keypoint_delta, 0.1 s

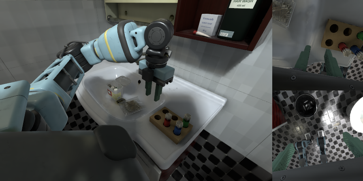R 296 253 -77, 0 100 0, 51 0 -86, 110. L 61 277 352, -1 100 0, 65 0 -76, 33. Base. Head 59 36. Camera 1211, 0 59 81, 100 0 0

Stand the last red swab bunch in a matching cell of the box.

R500500500500500500500500500 L531498460502500499502501499 E499500
